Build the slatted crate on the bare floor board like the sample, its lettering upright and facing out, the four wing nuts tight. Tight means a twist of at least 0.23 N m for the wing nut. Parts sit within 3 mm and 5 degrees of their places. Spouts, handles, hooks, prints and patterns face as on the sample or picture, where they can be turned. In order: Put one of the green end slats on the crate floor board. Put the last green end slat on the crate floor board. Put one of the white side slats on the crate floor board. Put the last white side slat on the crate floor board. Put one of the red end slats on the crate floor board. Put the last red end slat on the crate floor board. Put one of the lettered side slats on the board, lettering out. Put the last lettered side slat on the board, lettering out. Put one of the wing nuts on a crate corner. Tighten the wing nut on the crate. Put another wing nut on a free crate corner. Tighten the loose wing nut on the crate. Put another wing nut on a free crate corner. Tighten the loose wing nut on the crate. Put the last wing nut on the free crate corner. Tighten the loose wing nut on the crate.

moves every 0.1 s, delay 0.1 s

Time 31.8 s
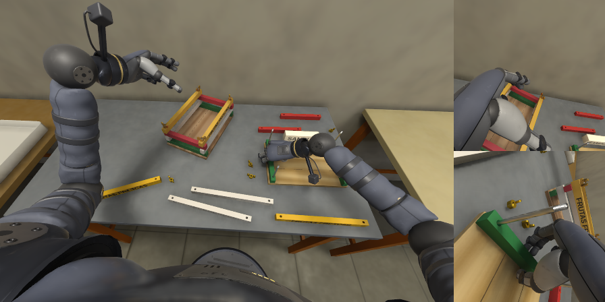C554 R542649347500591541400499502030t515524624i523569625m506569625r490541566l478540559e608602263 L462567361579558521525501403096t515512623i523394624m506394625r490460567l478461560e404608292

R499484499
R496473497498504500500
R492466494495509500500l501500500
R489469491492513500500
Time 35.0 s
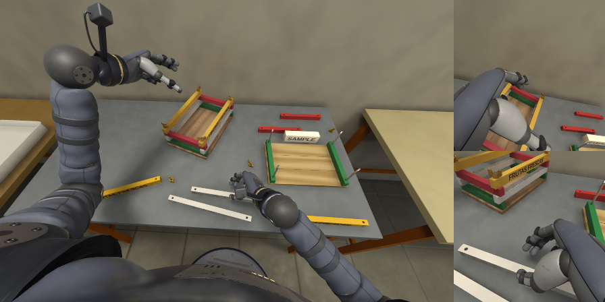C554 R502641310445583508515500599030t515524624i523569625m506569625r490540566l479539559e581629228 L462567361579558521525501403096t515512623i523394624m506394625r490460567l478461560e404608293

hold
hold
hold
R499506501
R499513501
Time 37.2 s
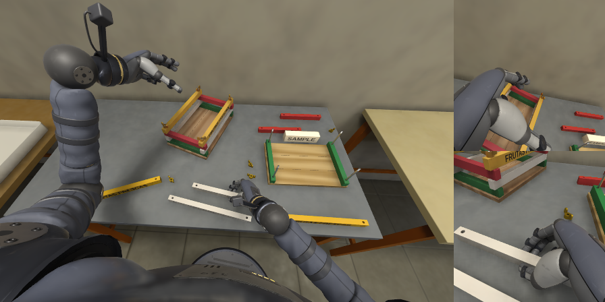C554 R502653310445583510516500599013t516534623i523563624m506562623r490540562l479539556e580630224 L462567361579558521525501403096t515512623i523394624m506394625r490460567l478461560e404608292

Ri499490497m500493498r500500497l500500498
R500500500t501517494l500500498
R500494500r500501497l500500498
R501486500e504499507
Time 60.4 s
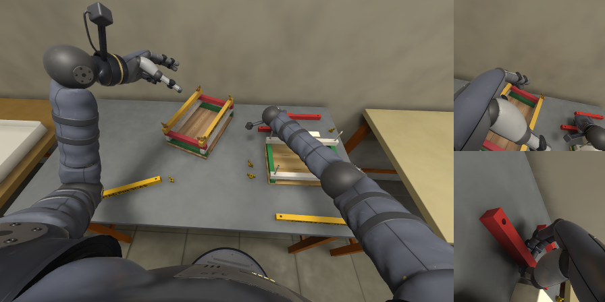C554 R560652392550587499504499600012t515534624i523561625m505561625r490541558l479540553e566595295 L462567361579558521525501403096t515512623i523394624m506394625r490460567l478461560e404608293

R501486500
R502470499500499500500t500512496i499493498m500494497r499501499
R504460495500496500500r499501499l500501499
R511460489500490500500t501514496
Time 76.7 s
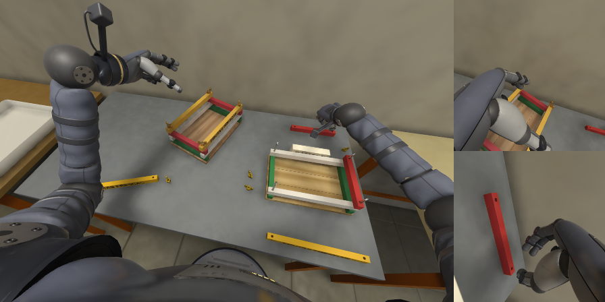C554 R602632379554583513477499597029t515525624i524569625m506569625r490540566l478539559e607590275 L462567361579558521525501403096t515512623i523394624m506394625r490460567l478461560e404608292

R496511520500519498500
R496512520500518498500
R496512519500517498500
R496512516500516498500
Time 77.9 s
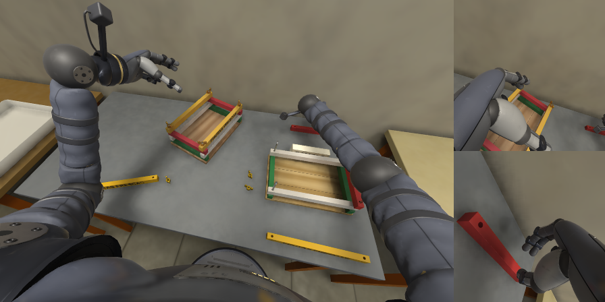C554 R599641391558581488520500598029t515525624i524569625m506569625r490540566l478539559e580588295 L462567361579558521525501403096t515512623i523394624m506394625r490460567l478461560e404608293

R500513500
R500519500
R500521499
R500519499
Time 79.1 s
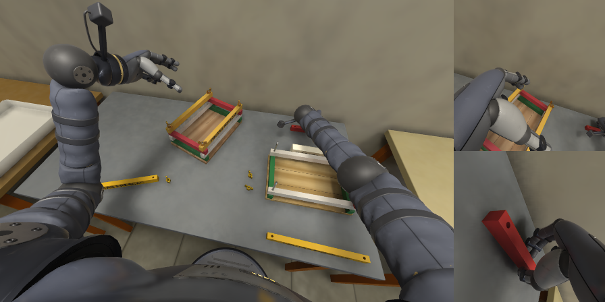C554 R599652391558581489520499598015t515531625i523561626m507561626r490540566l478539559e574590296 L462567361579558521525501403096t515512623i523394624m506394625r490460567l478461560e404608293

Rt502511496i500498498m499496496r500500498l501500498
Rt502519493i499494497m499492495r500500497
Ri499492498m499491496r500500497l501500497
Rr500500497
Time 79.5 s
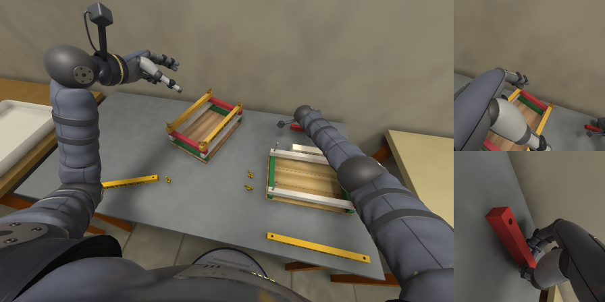C554 R599653391558581489520500598013t515534623i523562624m506561624r490540563l479539557e574590296 L462567361579558521525501403096t515512623i523394624m506394625r490460567l478461560e404608293

Rm500490496r500500497l501500498
Rt501517494i499491497r500500497l500500498
Rr500500497l500500498
R501501499
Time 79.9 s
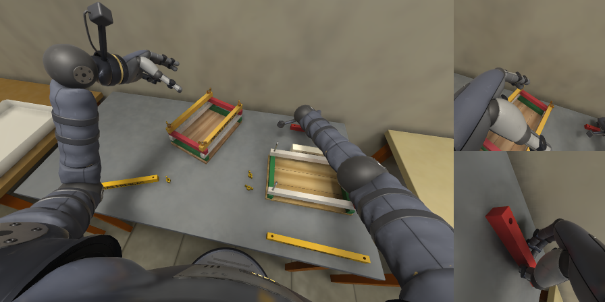C554 R599653391558581489520500598013t515533623i523562625m507561625r490540559l479539554e574590296 L462567361579558521525501403096t515512623i523394624m506394625r490460567l478461560e404608293

R501495499r500501498l500501498
R500486499
R496472496500496500500t501511497i500495499m499494498r500501498
R491461490500492500500l500501499
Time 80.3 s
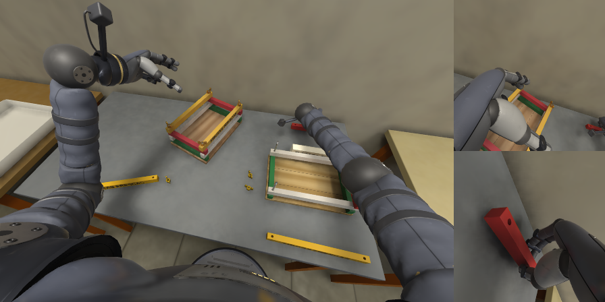C554 R599647390558581490518500598013t515533623i523562625m507561625r491541557l479540552e580590293 L462567361579558520525501403096t515512623i523394624m506394625r490460567l478461560e404608292

R485459482500488500500t501514495i499494498m499493497r499501499e543502478
R479463476499484501500t501516495i499493498m500491497l500501499
R477471473499481501500t501518494i499492497m500491496r499502499
R477476473499481500500
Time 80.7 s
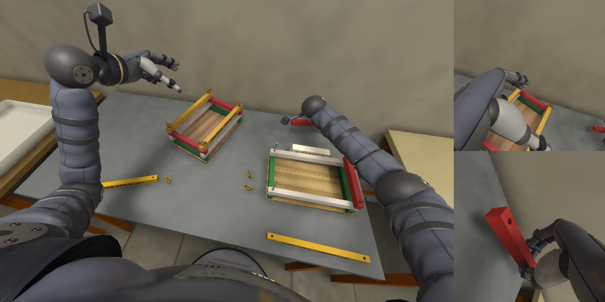C554 R591631382558581503496500600013t515534624i523562625m507561625r490542556l478542551e597592283 L462567361579558521525501403096t515512623i523394624m506394625r490460567l478461560e404608293

R477480474499481500500t501518493i499490497m499489495
R476482474499481500500
R476484474499481500500
R477487473499481500500
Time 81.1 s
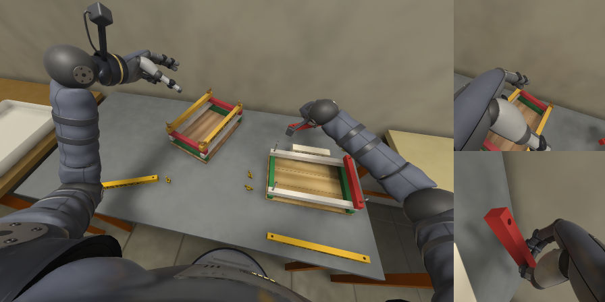C554 R581624372556581518468501595012t515533623i524561625m506561625r490543556l478542551e607591275 L462567361579558520525501403096t515512623i523394624m506394625r490460567l478461560e404608292

R477488474499481501500
R477489474499481501500
R477490474499480500500e517491484
R477492474500480500500e516490485
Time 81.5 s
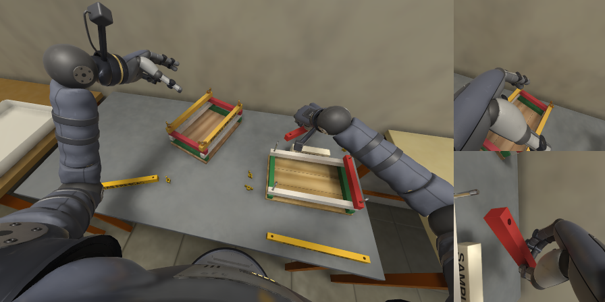C554 R571619361549581532443502582012t515533623i524561625m506561625r490543556l478542551e614589267 L462567361579558520525501403096t515512623i523394624m506394625r490460567l478461560e404608292

R478492475500481500500
R478494474499481500500
R478494475499481500500
R477495475499481501500
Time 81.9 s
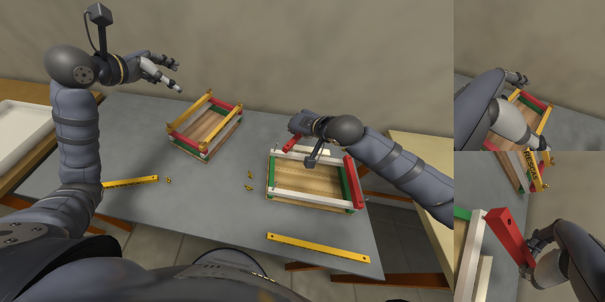C554 R561616351538581545422502563012t515533623i524561625m506561625r490543556l478542551e620585262 L462567361579558521525501403096t515512623i523394624m506394625r490460567l478461560e404608292

R478496475499481501500
R478498475500481500500t501516495i499493498m500492497
R478499475500481500500t501518494i498492497m500491496
R479501475499482500500t501516495i498493498m499491497
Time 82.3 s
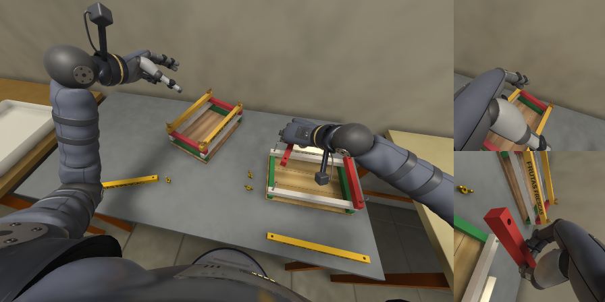C554 R551615340524581553408502539013t515533623i524561625m507561625r490543556l478542551e623583257 L462567361579558521525501403096t515512623i523394624m506394625r490460567l478461560e404608292

R480504477500483500500t501518494i499491497m499490496
R482508480500484500500t501516495i499493498m499491497
R487510485499488500500t500513496i499494498m500493497
R492510491499493501500
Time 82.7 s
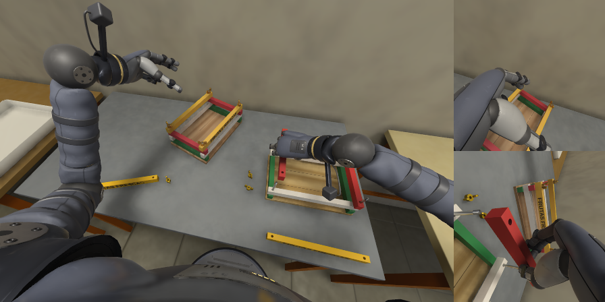C554 R543618332512581557402502517013t515533624i523561625m506561625r490543556l478542551e624582255 L462567361579558521525501403096t515512623i523394624m506394625r490460567l478461560e404608293

R496507496
hold
R500500500
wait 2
R500502500501501500500
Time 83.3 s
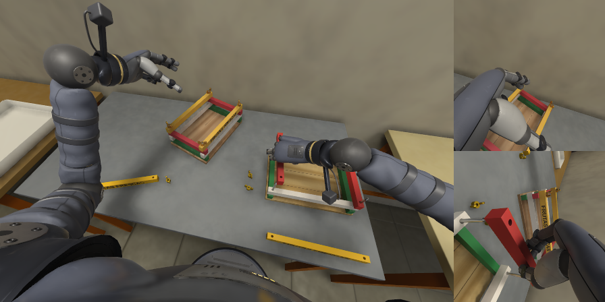C554 R542620331510582557401502515013t515533624i523561625m507561625r490543556l478542551e624583255 L462567361579558521525501403096t515512623i523394624m506394625r490460567l478461560e404608292

R499504499502502501500
R498506499502502501500
R499506499501502501500
R499507499
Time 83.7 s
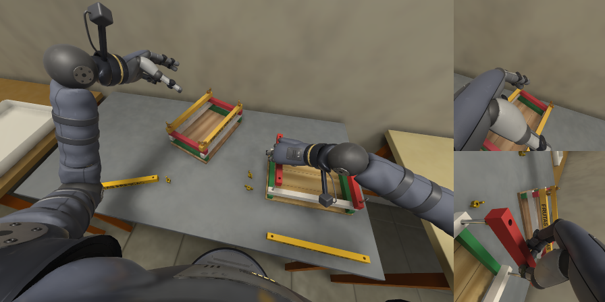C554 R541622331511581558402500518013t515533624i523561625m507561625r490543556l478542551e624585253 L462567361579558521525501403096t515512623i523394624m506394625r490460567l478461560e404608292

R499507500
hold
hold
hold
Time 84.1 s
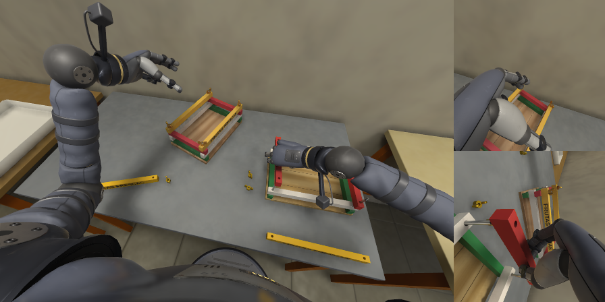C554 R541624331511581558402500518013t514533624i523561625m507561625r490543556l478542551e623586253 L462567361579558521525501403096t515512623i523394624m506394625r490460567l478461560e404608292

R500495500
R500491500
R501489499
R500489499
R500493500
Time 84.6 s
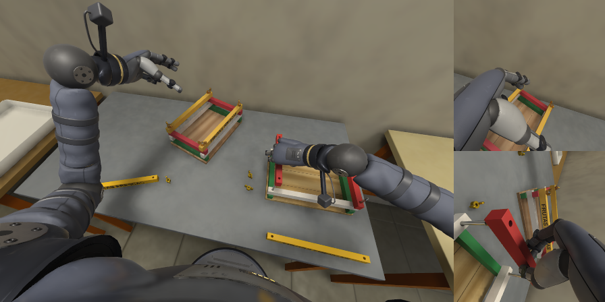C554 R541620331511581558402500518013t514533624i523561625m507561625r490543556l478542551e624584254 L462567361579558521525501403096t515512623i523394624m506394625r490460567l478461560e404608292

hold
hold
R500503500501501501500
R500505499501501502500
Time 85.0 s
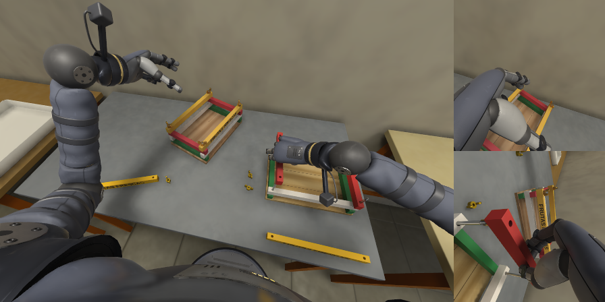C554 R541619331511581558402500518013t514533624i523561625m507561625r490543556l478542551e624584254 L462567361579558521525501403096t515512623i523394624m506394625r490460567l478461560e404608292

R500507499501501502500
R500507500
R500508500
R499506500
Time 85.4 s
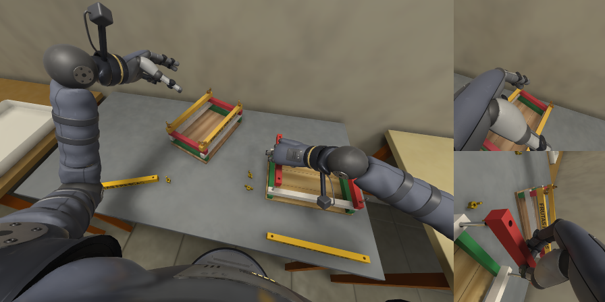C554 R541622331510580559402498519013t514533624i523561625m507561625r490543556l478542551e624586252 L462567361579558521525501403096t515512623i523394624m506394625r490460567l478461560e404608292

R499503500
Rt502514496i500495499
hold
hold
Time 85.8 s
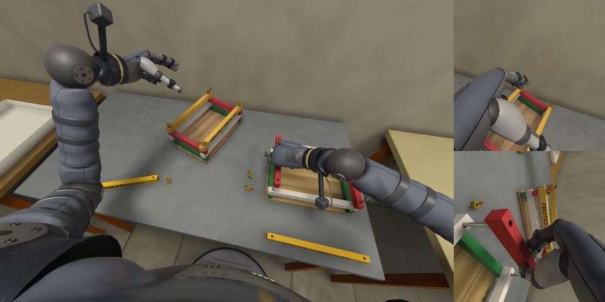C554 R541624331510580559402498519013t515533624i523561625m507561625r490543556l478542551e624586252 L462567361579558521525501403096t515512623i523394624m506394625r490460567l478461560e404608292

R499501500500500498500
R499502499499499497500
R499507499499499497500
R500512500
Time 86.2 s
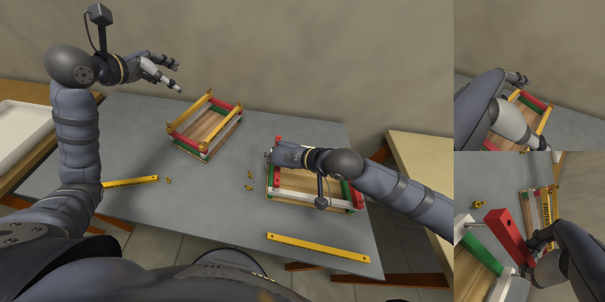C554 R541625331511580559402500519013t515533624i524561625m507561625r490543556l478542551e623587253 L462567361579558521525501403096t515512623i523394624m506394625r490460567l478461560e404608292

R500513500500500500500
R501512499500500502500
R501516499
R501521499501500502500
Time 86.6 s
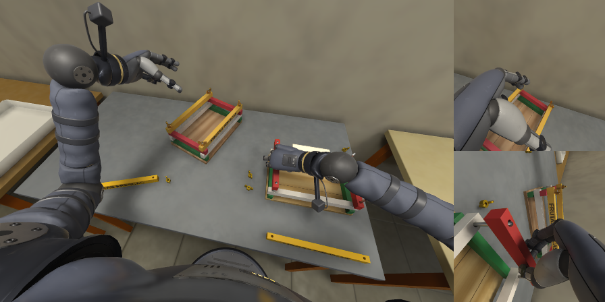C554 R541630331511580558402500519013t515533624i524561625m507561625r490543556l478542551e622589251 L462567361579558521525501403096t515512623i523394624m506394625r490460567l478461560e404608292

R500518500501500502500
R501512500t501510497i499496499m499494498
Rt500503499i500498499m500498499
R500501500t500499500i500501500m500501500
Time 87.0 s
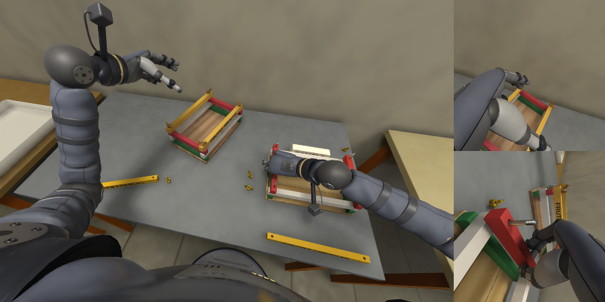C554 R541637331509580559402498519013t515533624i524562625m507561626r490543556l478542551e622591250 L462567361579558521525501403096t515512623i523394624m506394625r490460567l478461560e404608292

R500500500t500498500i500502500m500502500
Rt500497500i500504500m500503500
Rt500496500i500505500m500504500
Rt500494500i500505500m500506500r500498504l500499504
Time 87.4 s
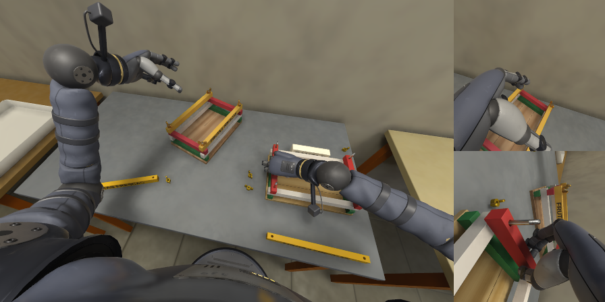C554 R541637331509580559402498519021t515529624i524566625m507565626r490543556l478542551e622591250 L462567361579558521525501403096t515512623i523394624m506394625r490460567l478461560e404608292

Rr500499504l500499503
Ri500502500r500498506l501498506
Rr500500504l501499503
Rr500500503l500500503
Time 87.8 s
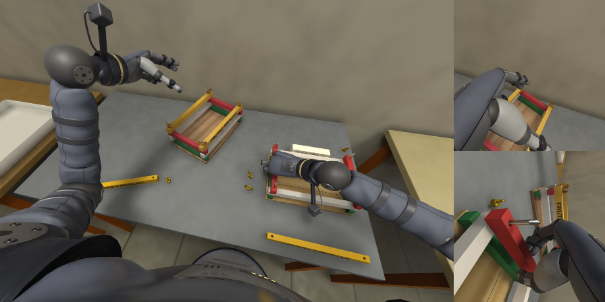C554 R541637331509580559402498519029t515525624i524569625m507570626r490541562l478539557e622591250 L462567361579558521525501403096t515512623i523394624m506394625r490460567l478461560e404608292

Rr500500502l500500502
Rr500500502
Rr500500502l501500501
Rl501500501
R500499500r500499501
R500493500
R500485499499500500500
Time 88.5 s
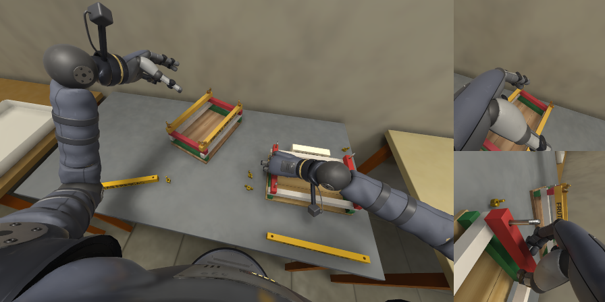C554 R541637331509580559402498519030t515524624i524569625m507570626r490541566l479539559e622591250 L462567361579558521525501403096t515512623i523394624m506394625r490460567l478461560e404608292

R503474495497497501500
R505467490494492501500
R508472485491488501500
R509481481489486501500
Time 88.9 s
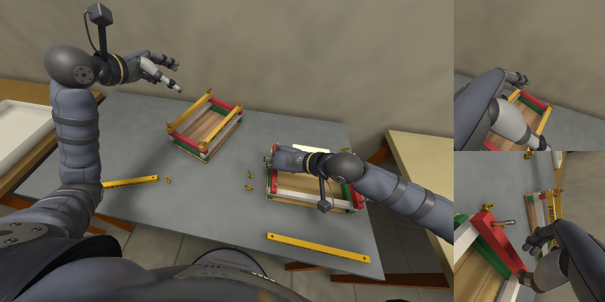C554 R542625328504584555401498511030t515524624i524569625m507570626r490540566l479539559e627581251 L462567361579558521525501403096t515512623i523394624m506394625r490460567l478461560e404608292

R510489480488485500500
R510493481488485499500
R509496481488484499500
R509498481488484499500
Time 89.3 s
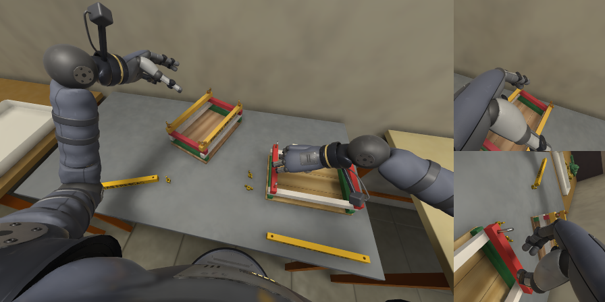C554 R546621319495591540401498490030t515524624i524569625m507570626r490540566l479539559e629574250 L462567361579558521525501403096t515512623i523394624m506394625r490460567l478461560e404608292

R508500480488485498500
R508502480488485497500
R508503481488485496500
R508504481488485495500
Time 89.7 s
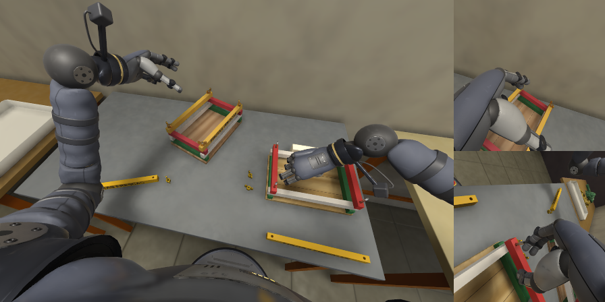C554 R550622309490597522405498468030t515524624i524569625m507570626r490540566l479539559e628574252 L462567361579558521525501403096t515512623i523394624m506394625r490460567l478461560e404608293

R508505481489485494500
R508505481490485494500e496498512
R508506480490485494500
R507506480490485493500
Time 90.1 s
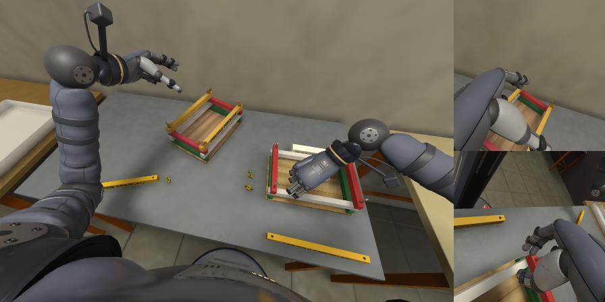C554 R553624300495600505415499448030t515524624i524569625m507570626r490540566l479539559e627574257 L462567361579558521525501403096t515512623i523394624m506394625r490460567l478461560e404608292

R507507480490485492500
R507508480491485492500
R507509480492485492500
R506509480492485491500
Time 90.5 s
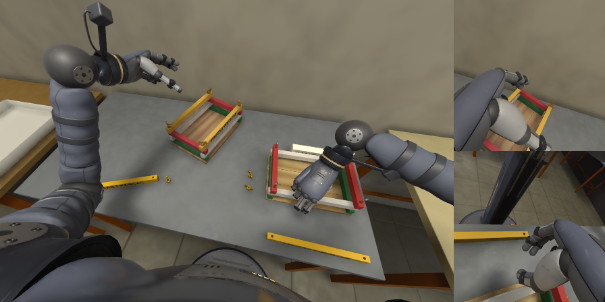C554 R557627291507599491428499430030t515524624i524569625m507570626r490540566l479539559e624575262 L462567361579558521525501403096t515512623i523394624m506394625r490460567l478461560e404608292

R506509480492485491500
R506510479493485490500
R506511479494485490500
R506512479494485490500e491504512
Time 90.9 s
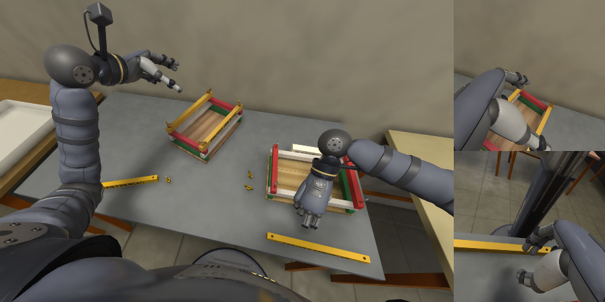C554 R560631282523596484446499416030t515524624i524569625m507570626r490540566l479539559e620578266 L462567361579558521525501403096t515512623i523394624m506394625r490460567l478461560e404608292

R506513479495485489500e491498515
R506513479495485489500e490493518
R506514480496486490500e489494518
R505514481497487491500e489497516
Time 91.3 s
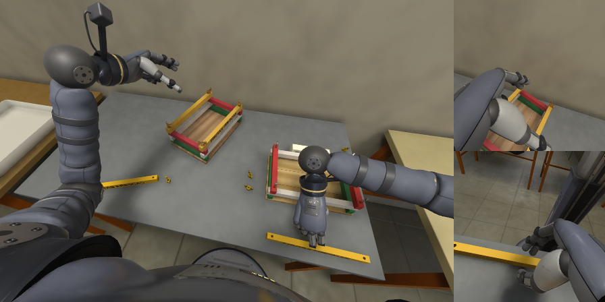C554 R564637273542590484466499406030t515524624i524569625m507570626r490540566l479539559e616577273 L462567361579558521525501403096t515512623i523394624m506394625r490460567l478461560e404608292

R504512486498491493500e490499513
R503510491499494496500e493499509
R501506496
R500502499
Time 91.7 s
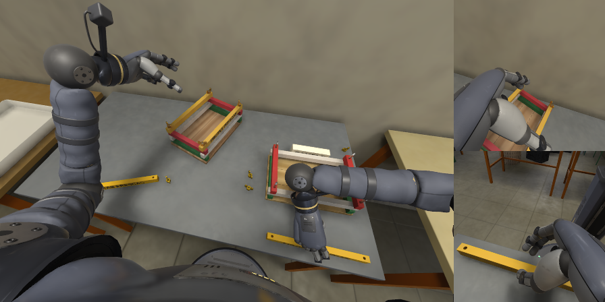C554 R566641268551585488478500402030t515524624i524569625m507570626r490540566l479539559e613576277 L462567361579558521525501403096t515512623i523394624m506394625r490460567l478461560e404608292

hold
hold
R500506500500500499500
R501514500
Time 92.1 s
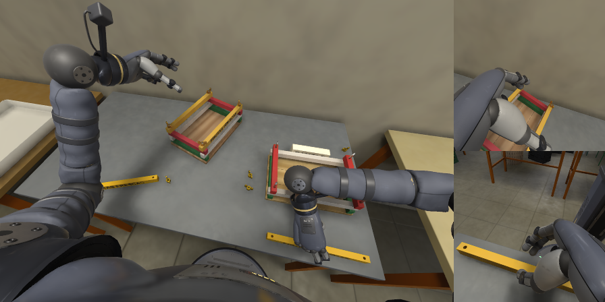C554 R566642268551585488478500402030t515524624i524569625m507570626r490540566l479539559e613577277 L462567361579558521525501403096t515512623i523394624m506394625r490460567l478461560e404608293

R501519500500500499500
R501521500
R501519500
R500515499
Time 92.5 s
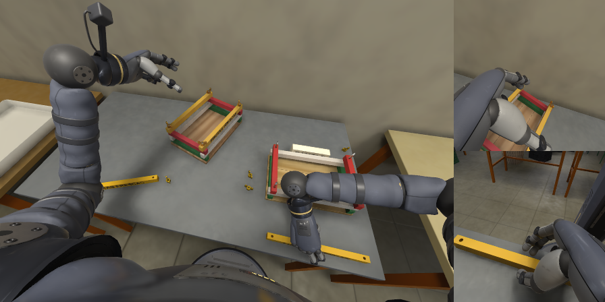C554 R566651268552584488478500403030t515524624i524569625m507570626r490540566l479539559e611581277 L462567361579558521525501403096t515512623i523394624m506394625r490460567l478461560e404608292

R500508499
R500503500
Rm499500500
Rt500503500i500496500m499496500
Rt500511500i500488500m499488500
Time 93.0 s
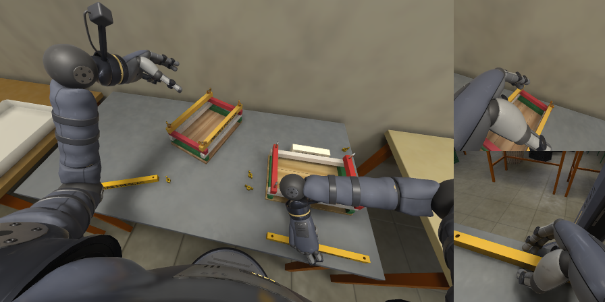C554 R566653268552584488478500402029t515524624i524569625m507569625r490540566l479539559e611582277 L462567361579558521525501403096t515512623i523394624m506394625r490460567l478461560e404608293

Rt500511500
Rt501503499i500498499m499499499
Rt501509497i499497498m499499498r500500498l500500499
Rt502517494i498494497m499495497r500500497l500500497
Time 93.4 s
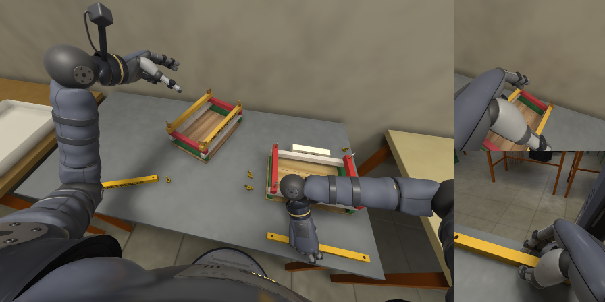C554 R566653268552585488478500402016t515531624i524562625m506562624r490540566l479539559e611582277 L462567361579558521525501403096t515512623i523394624m506394625r490460567l478461560e404608293

Rt502518494i498491497m500492498
Rt502517494i498490497m500491498r500500497l501501497
Rt502517494r500500497
Ri499490497m499492497l501501498
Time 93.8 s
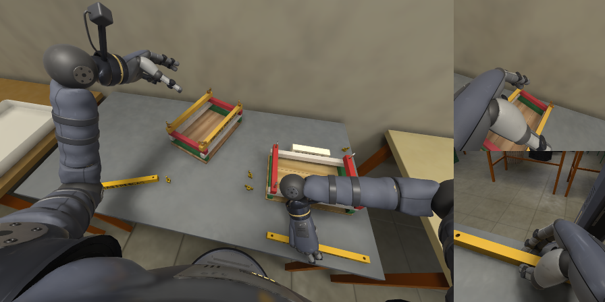C554 R566653268552585488478500402013t515533623i523561625m507561624r490540562l479540556e611582277 L462567361579558521525501403096t515512623i523394624m506394625r490460567l478461560e404608293

Rr500501497l500500498
R500499500
R500493501t501518494r500501497l500500498
R500484501t501515495i499492497m500494498l500501498
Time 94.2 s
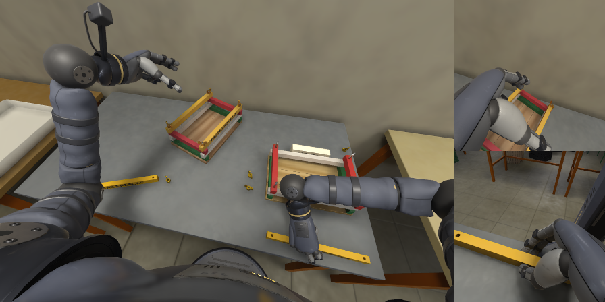C554 R566652268552585488478500402013t515533624i524561625m506561624r490541559l478540553e611581277 L462567361579558521525501403096t515512623i523394624m506394625r490460567l478461560e404608293

R500469501500501500500t501512496i499493498m500495498r500501498
R500457503500504500500l500501499e509471504
R502454508500510500500t502514496m500494498r500501499e511462503
R503457514500515499500t502516494i498491497m500493497r500501499e512466498
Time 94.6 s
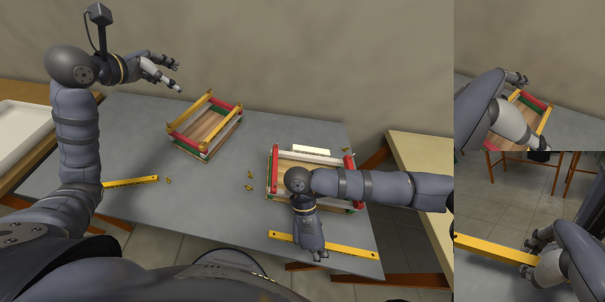C554 R566638269551585486474500403013t514533624i524561625m506562625r490542557l478542551e615570278 L462567361579558521525501403096t515512623i523394624m506394625r490460567l478461560e404608293

R503467518499519500500t502518494i498490497m500492497
R503476519499520500500
R504482519500520500500
R504485518500519500500
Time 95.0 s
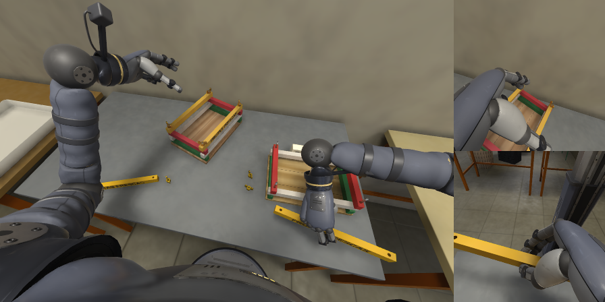C554 R567625276546585472449500414013t514533624i523561625m507562625r490543556l478542551e619563274 L462567361579558521525501403096t515512623i523394624m506394625r490460567l478461560e404608292

R504487518500519500500
R503489518500520499500
R504491518500520500500
R504492518500519500500
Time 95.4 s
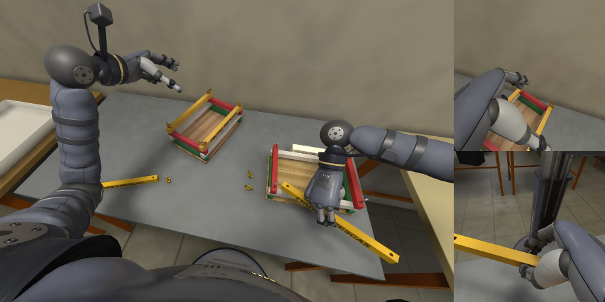C554 R568620283536585460426500433013t514533624i523561625m507562625r490543556l478542551e623561270 L462567361579558521525501403096t515512623i523394624m506394625r490460567l478461560e404608292

R505493518500519500500
R504493518500519500500e505494493
R504494517500520500500e506494491
R504495517500520500500
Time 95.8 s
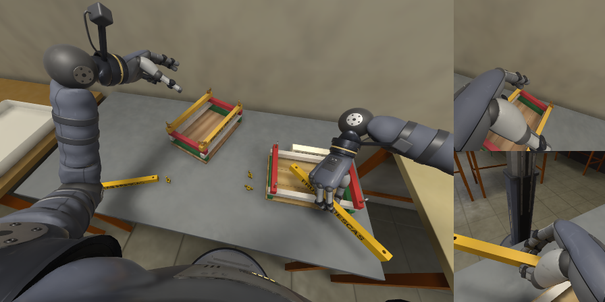C554 R570617291523585452410499457013t514533624i523561625m507562625r490543556l478542551e625559267 L462567361579558521525501403096t515512623i523394624m506394625r490460567l478461560e404608292

R504496518500519500500
R504496517500519500500
R504496517501519500500
R505496517501520500500
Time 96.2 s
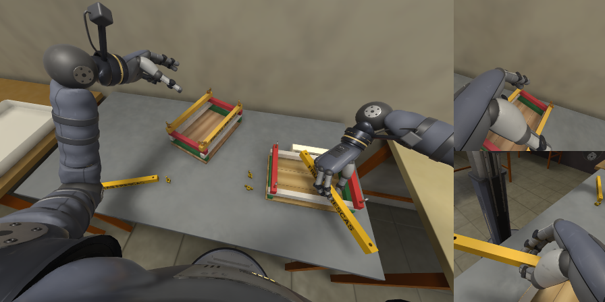C554 R571615298508584447401499484013t514533624i523561625m507562625r490543556l478542551e627559263 L462567361579558521525501403096t515512623i523394624m506394625r490460567l478461560e404608292

R505497517500520500500
R504498517500519500500
R504499516500519500500
R504499516500520500500
